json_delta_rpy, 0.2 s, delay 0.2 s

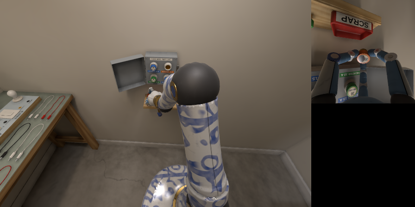R 620 143 102, 80 24 -55, -1 92 39, 26, tips 0 -20 145, 18 11 146, -18 11 145. Base. Camera 20 146 676, 68 -4 -73, -5 -100 0

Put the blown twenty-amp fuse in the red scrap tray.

{"arm": {"position": {"x": 1.3, "y": -5.3, "z": -6.7}, "rotation": {"roll": 2.6, "pitch": 2.7, "yaw": -4.2}, "grip": 0.08}}
